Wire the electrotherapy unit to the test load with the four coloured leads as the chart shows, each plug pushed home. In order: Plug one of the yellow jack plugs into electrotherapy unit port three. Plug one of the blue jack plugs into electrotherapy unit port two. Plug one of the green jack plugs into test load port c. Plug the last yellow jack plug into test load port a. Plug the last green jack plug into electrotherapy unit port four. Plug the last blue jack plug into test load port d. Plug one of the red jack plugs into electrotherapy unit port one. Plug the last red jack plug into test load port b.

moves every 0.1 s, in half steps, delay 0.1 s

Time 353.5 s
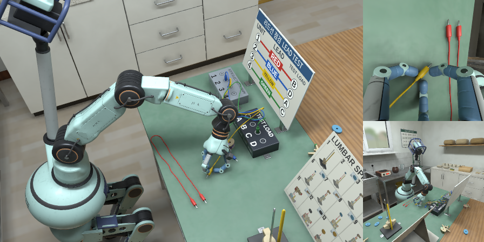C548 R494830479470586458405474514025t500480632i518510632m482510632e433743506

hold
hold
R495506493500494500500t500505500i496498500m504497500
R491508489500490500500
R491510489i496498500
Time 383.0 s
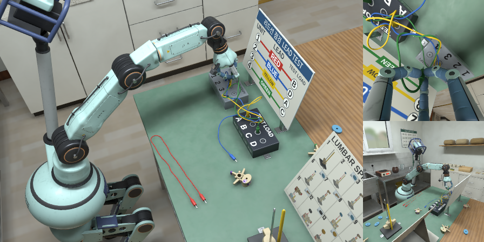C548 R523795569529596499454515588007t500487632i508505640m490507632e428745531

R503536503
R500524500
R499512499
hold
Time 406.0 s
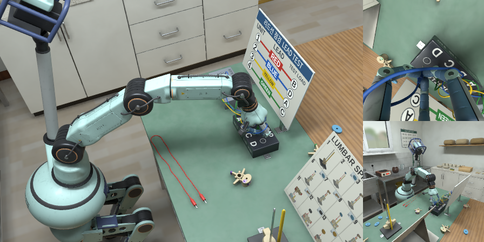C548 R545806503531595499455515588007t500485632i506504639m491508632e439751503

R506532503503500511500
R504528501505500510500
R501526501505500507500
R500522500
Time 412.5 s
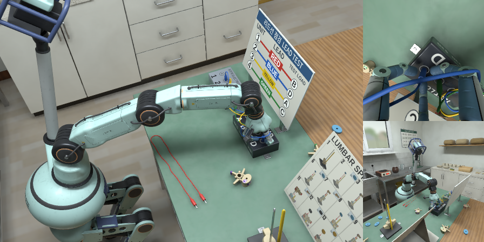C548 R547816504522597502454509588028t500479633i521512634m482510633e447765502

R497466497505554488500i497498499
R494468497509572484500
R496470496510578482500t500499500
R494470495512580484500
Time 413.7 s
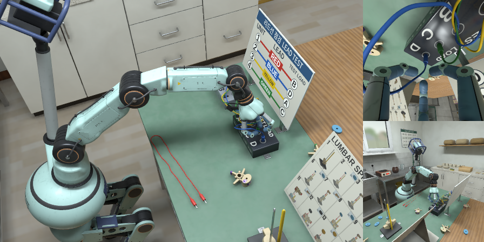C548 R544804502536591479586476545025t500480632i518510633m482511633e435746509

R487492496519578476500
R486494495519578476500
R484494494520578475500
R484494494518576474500t500500501
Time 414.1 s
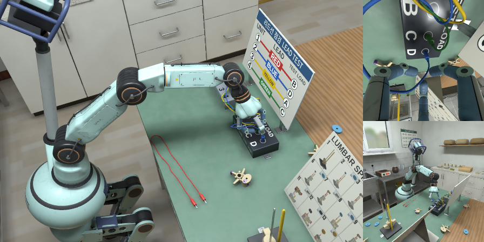C548 R541802501536589470590459486026t500480632i518510633m482511633e433744510

R483494492520576472500
R480496493521574471500
R478496491520568472500
R487498494510544482500
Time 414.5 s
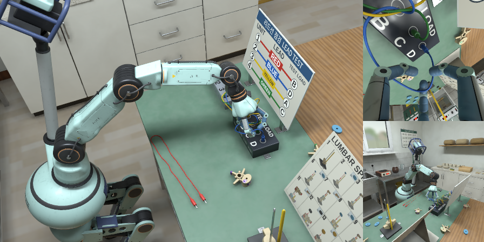C548 R537801499535586464557450435026t500480633i518510633m482511633e429740511

hold
R500500500
hold
R499498499503504497500
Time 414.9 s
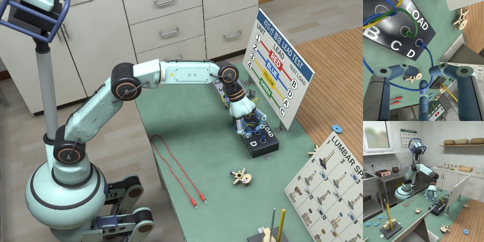C548 R536801498534586461540449423026t500480633i518510633m482511633e429739511

R488498495511530485500
R475496489517558475500
R468496485521570468500i499500500
R465498482521572465500
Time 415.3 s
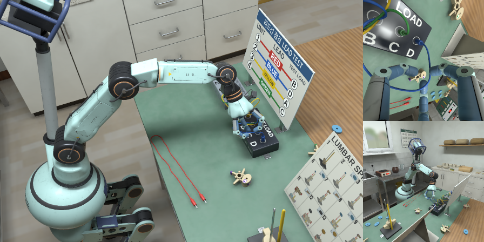C548 R533800497534585460516452413026t500480633i518510633m482511633e426737511

R456498477522572466500
R447500472522568469500
R430504458516550479500
R418508451508530491500
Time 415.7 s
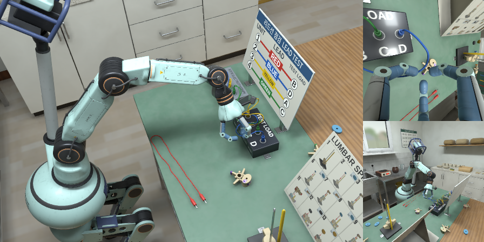C548 R523800491532584456458471414025t500480633i518510633m482511633e419730510

R444504466504514498500
R480502490
hold
R501500501
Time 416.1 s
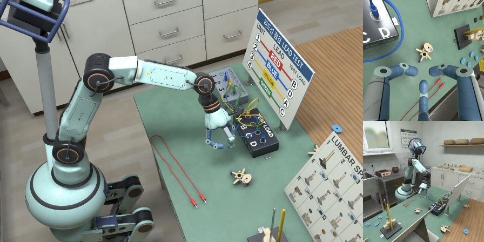C548 R512801484530585455446477419025t500479633i518510633m482511633e410724508

R500498500500500500500
hold
hold
R470506476500506500500
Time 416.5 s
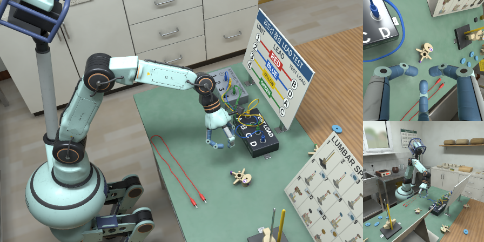C548 R512801484529585455446476419025t500479633i518510633m482511633e410724508

R439512451500510503500
R420516439500516503500
R416524435500520503500
R425528440500518503500
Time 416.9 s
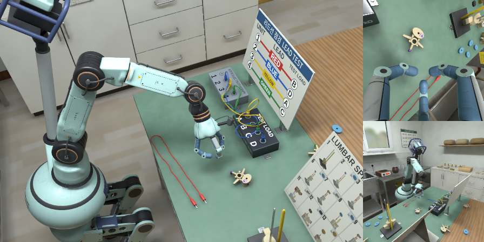C548 R499804474524585453439476425025t500479633i518510633m482511633e404721506

R434528448502516504500
R447524460500512503500
R459522468500508503500
R470516476500506503500
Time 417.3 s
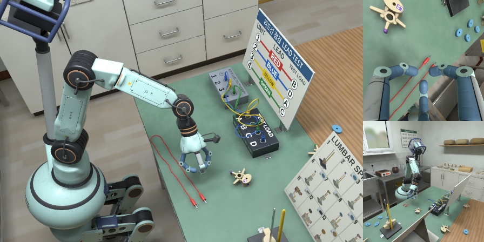C548 R485810463518586451432475431025t500479633i518510633m482511633e397718505

R479510484
hold
R499500499
hold
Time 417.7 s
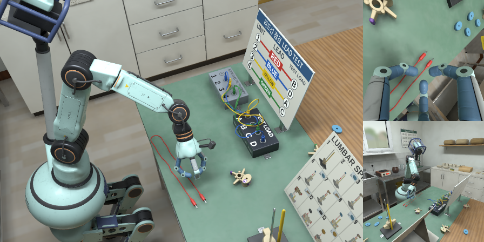C548 R481812460516586451431475433025t500479633i518510633m482511633e396717505

hold
hold
R505516486500508500500
R508532470500516500500
R512542463500522500500
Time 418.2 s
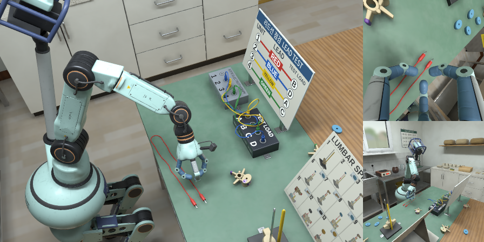C548 R482815457513586450427475437025t500479633i518510633m482511633e400719504

R511544461499522499500
R511542467499522499500
R508540473500520500500
R505536480500512500500
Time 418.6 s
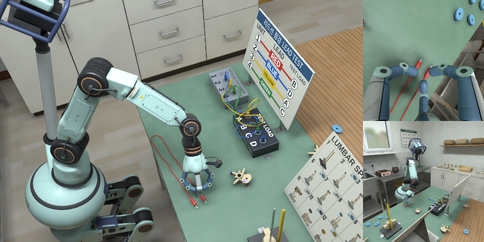C548 R484825450504586449417474450025t500479633i518510633m482511633e411724500

R504530487500504500500
R503522494
R501516499499498499500
R500510503500484500500
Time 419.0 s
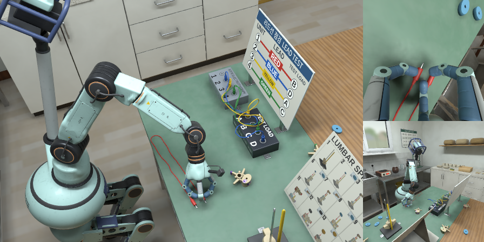C548 R485829448503586449416474452025t500479633i518510633m482511633e414726499

R502504504500466500500
R500500506500458500500
R500500506500456500500
R502500504500460500500
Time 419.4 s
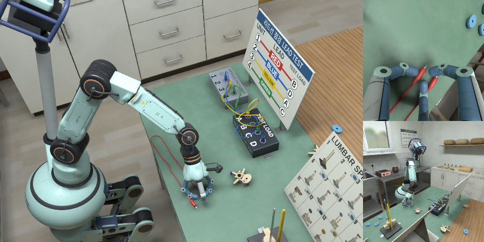C548 R485830449516586451431474433025t500480633i518510633m482511633e411724500

R500500503500466500500
R500504503500480500500
R500504503
R499504501t500499500
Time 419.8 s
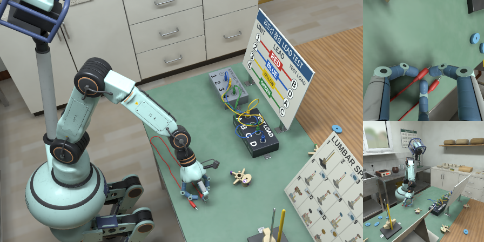C548 R486830450526585455446474420024t500480632i518510633m482511633e407722500

hold
hold
R500504500t500498501
Rm499499500
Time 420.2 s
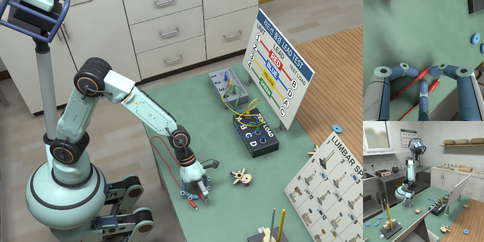C548 R486831450526586455446474420024t500480632i518510633m483511632e406722500

hold
hold
Rt500497501m499499501
Rt500500501i498499500m501498501
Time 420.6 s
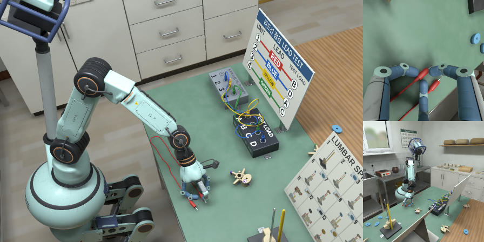C548 R486831450526586455446475420024t500480632i518510633m483510632e407722500

R500506497t500504501i495497500m504498501
R501508496
R503510494t500504500i495497500m504497500
R502510491t500504500i498499500m504497500
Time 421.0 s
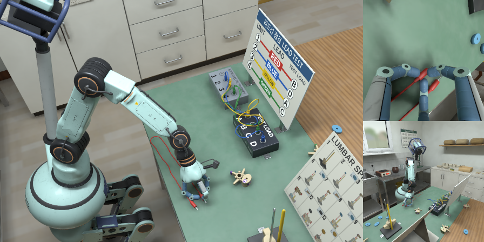C548 R486831450526586455446475420016t500484632i514508633m486509633e407722500

Rt500504500i500499500m504497500
Rt500500499i499499500m501499499
R500504497t500501498i496497498m504497497
R500496497
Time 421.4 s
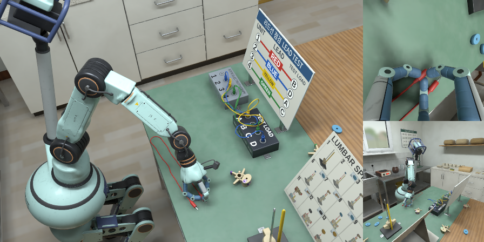C548 R486831449526585455446474420012t500486632i513507632m489507633e407722500

R500486497t500502499i496498498
R500476500t500503498i497499499m504497497
R500472500t500504498m505496497
R500474500t500505498i498499500m505495496
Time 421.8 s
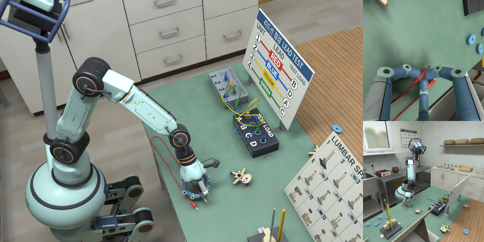C548 R486827449526585455446474420009t500485632i509505630m489507632e406721500

R500482500i497499499m506495495
Rt500506497i497498499m506494494
R500498500t500506496m507493494
Rt500507496i497498499m508492493
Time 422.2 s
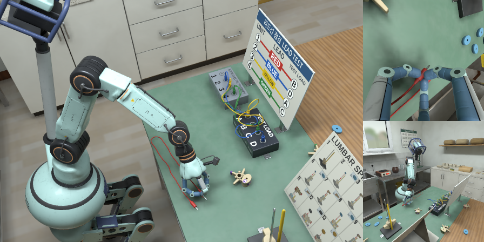C548 R486824449526585455446474420008t500486632i508505630m490507632e404720501

hold
Rt500508495i507504507m508491492
Ri499500504
Ri496498503
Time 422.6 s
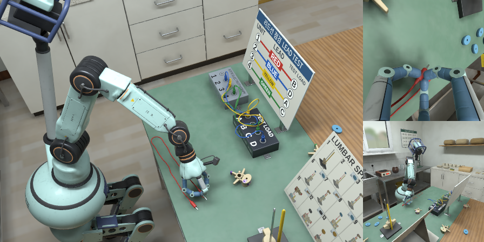C548 R486824449526585455446474420009t500486632i509505632m490508633e404720501

Ri492496501
Ri492496501
Ri492496501
hold
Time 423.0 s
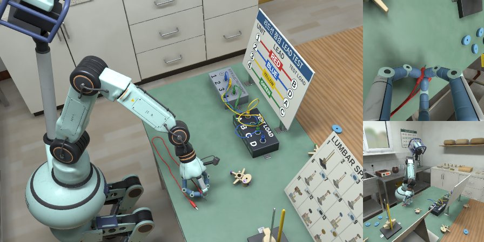C548 R486824449526585455446474420008t500486633i508505637m490508633e404720501

hold
hold
hold
hold
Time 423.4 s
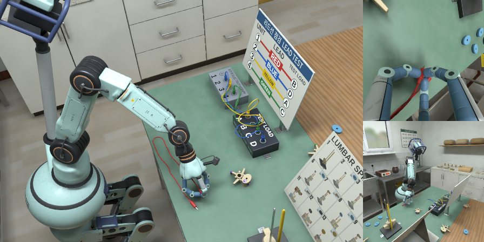C548 R486824449526585455446474420007t500486633i506504639m490508633e404720501

hold
hold
hold
hold
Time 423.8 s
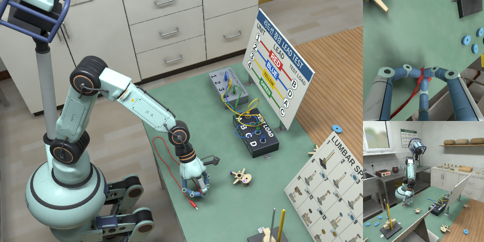C548 R486824449526585455446474420007t500486633i506504639m490507633e404720501

hold
hold
hold
R507488517497484506500
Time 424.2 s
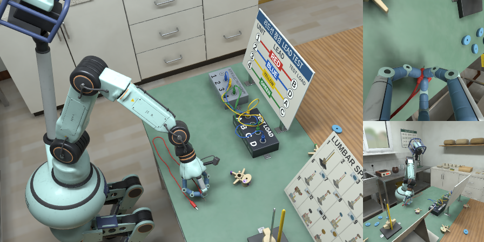C548 R486824449526585455446474420007t500486633i506504639m490507633e404720501

R510474536492468512500
R511462553488454513500
R515456562485444516500
R516450569484438521500
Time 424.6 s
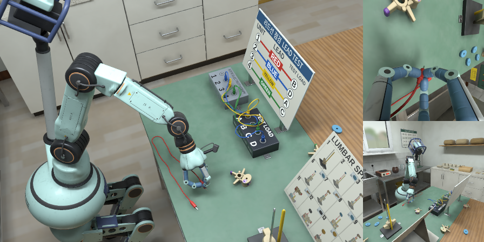C548 R488818458531585457471465411006t500486633i505504639m490507633e400719503

R515448576483434519500
R516448578483432519500
R514450580480432519500
R513456579480434519500
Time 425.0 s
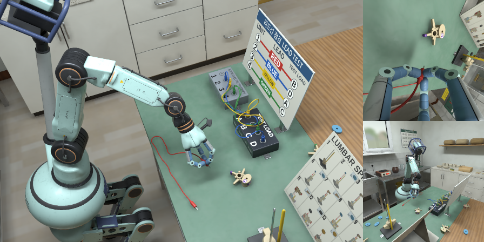C548 R492805477540584463528450418007t500486633i506504639m490507633e390715507

R511460577481434518500
R510466582481430518500
R510474582480432519500
R510478587480432519500
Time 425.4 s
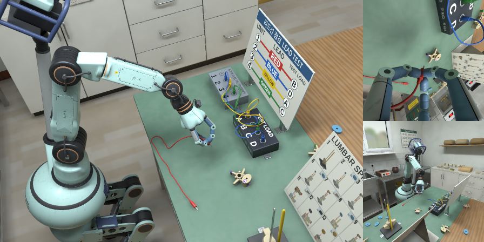C548 R494798492545584470566446447007t500486633i506504639m490507633e386714507

R509484586483434519500
R508488587484432518500
R508494587482430517500
R508496587482432517500
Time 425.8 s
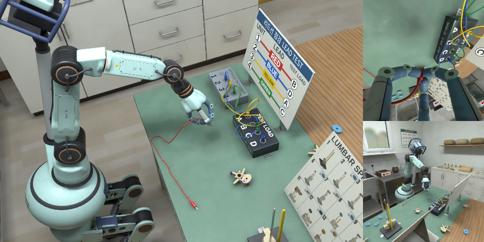C548 R496795514546587483589454503007t500486633i506504639m490508633e386714508

R506498589482432517500
R506500592482432517500
R506500592481432515500
R506500595482430514500
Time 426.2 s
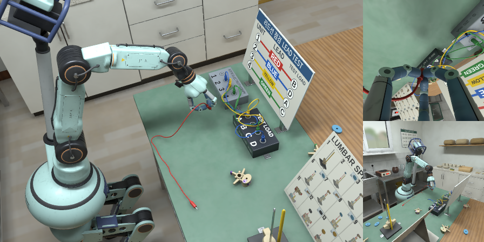C548 R497794532542590491582466546007t500486633i506504639m490508633e390715509

R508500596482430514500
R509500594482430514500
R509502594484430512500
R512500591484430509500
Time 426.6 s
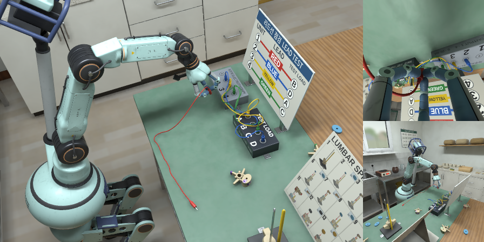C548 R498794553535594499549482586007t500486633i506504639m489508633e398719515

R513500590484428509500
R517500585485428508500
R521500584486428504500
R524500578487428502500
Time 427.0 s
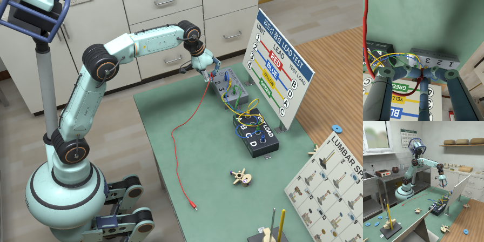C548 R501794572529596505498496600007t500486633i506504639m489508633e408726523

R525500574487428499500
R528502568490428496500
R528504565491426495500
R529508558491430495500
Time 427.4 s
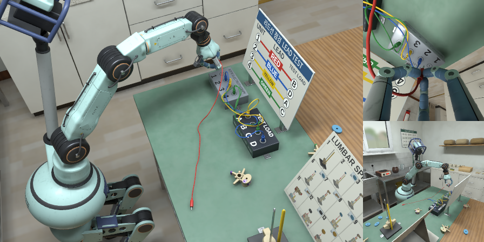C548 R506794589525596511446505584007t500486633i506504639m489508633e418736532

R527512554493432493500
R524518545494440492500
R520524534495450490500
R515536525497466492500
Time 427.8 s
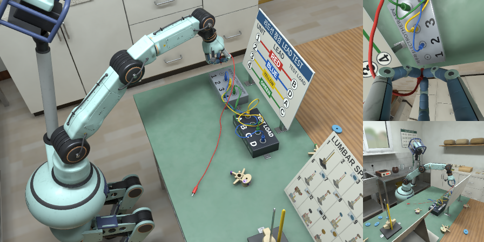C548 R511797600523596517414512549007t500486633i506504639m489508633e425747539

R508542512498482496500
R503538505
R500526500
R500514500
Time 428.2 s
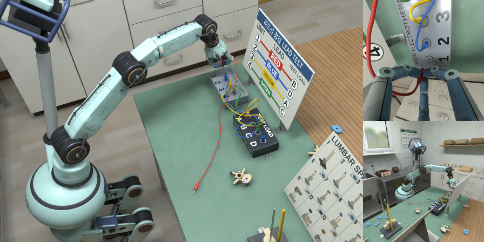C548 R513806602524595519409515538007t500486633i506504639m489508633e427750541

hold
hold
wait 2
R497510497504500501500
R494522497507500504500
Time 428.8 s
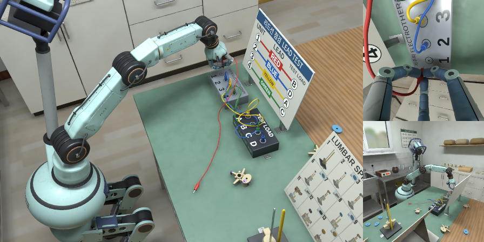C548 R513807602524595519409515538007t500486633i506504639m489508633e427750540

R496526496507500504500
R497526497506500503500
R497524497
R499520499501500501500
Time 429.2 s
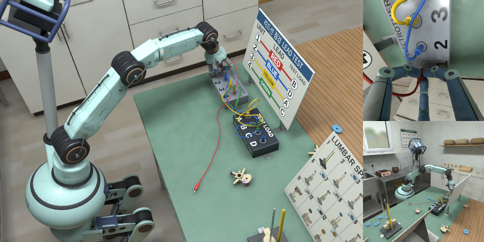C548 R512812602522595523409511539007t500486633i506504639m489508633e426748538

R500520500
R501520501
R501518501
hold
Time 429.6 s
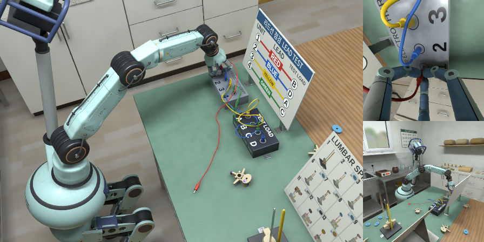C548 R511814601522595524409511539006t500485633i505504638m490508632e426748538

hold
hold
hold
hold
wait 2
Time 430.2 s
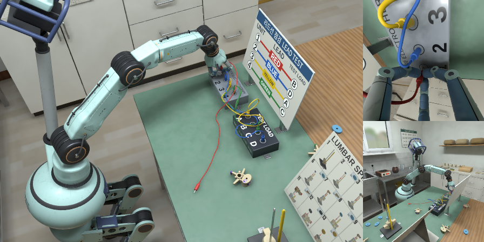C548 R511815601522595524409511539006t500485632i505504638m490508632e426748538

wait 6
R501504501
R501500501
R500498503495500506500
R500496503491500510500
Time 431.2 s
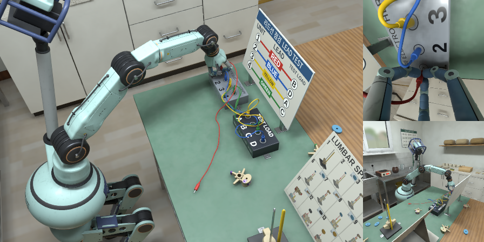C548 R512814602521595524409511539006t500485633i505504638m490508632e427748538

R503498503488500511500
R503500500488500511500
hold
hold
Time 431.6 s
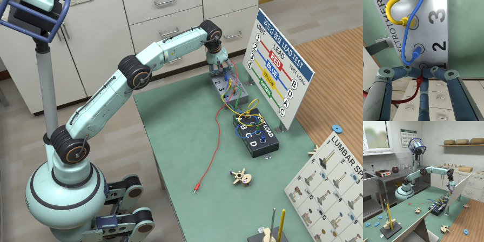C548 R512814602514598517408507538006t500485633i504504638m490508633e431758543

R499500499
hold
hold
hold
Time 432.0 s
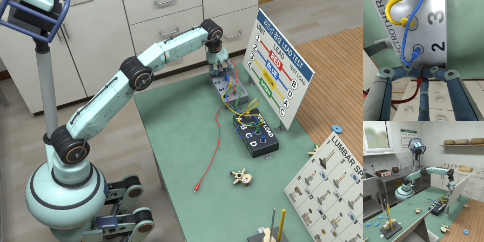C548 R511814602513598516408506538006t500485633i504504638m490508633e432759543

R499498499
R497496497
hold
hold
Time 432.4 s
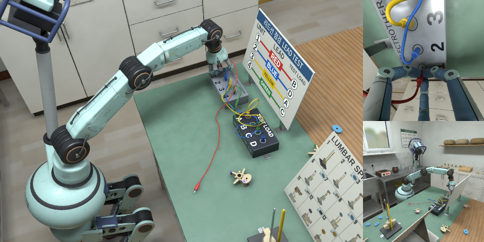C548 R511814601513598516408506538006t500485633i504504638m490508633e431758543

R500502500
R499504499
R500506500
R500506500
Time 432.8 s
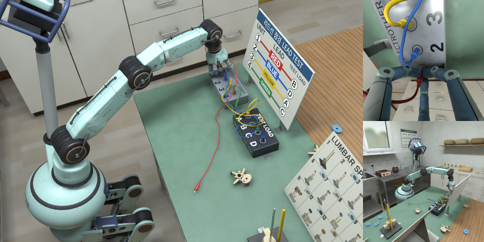C548 R511814601513598516408506538006t500485633i504504638m490508633e431758543

R500508500
R500508500
R500510500
R500512500
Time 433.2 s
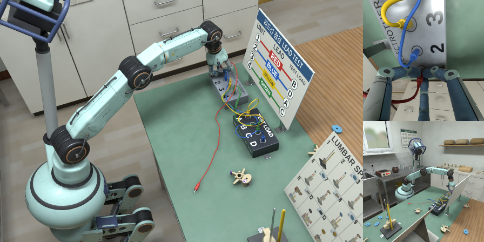C548 R511815601513598516408506538006t500485633i504504638m490508633e431758543

R500512500
R500498500
hold
hold
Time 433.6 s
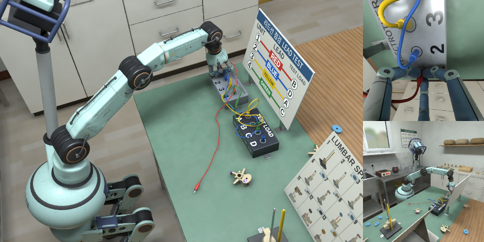C548 R511816601513598516408506538006t500485633i504504639m490508633e431757542

hold
hold
hold
R500502500
R500504500
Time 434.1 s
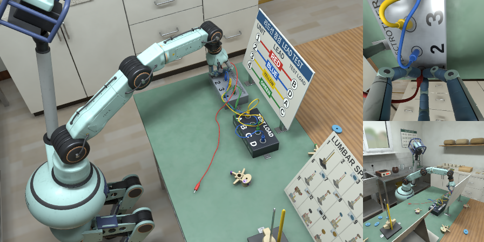C548 R511816601513598516408506538006t500485633i504504639m490508633e431758543

hold
hold
hold
Rt500497500i514506495m495501500
Ri516507493m494501500
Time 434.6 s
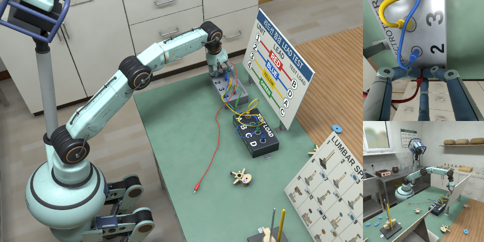C548 R511816601513598516408506538006t500485633i505504639m490508633e431757542

R500504500t500497500i515507491m493501500
Rt500498500i504503497
Rt500500499i498500501m499500501
Rt500501500m501500500
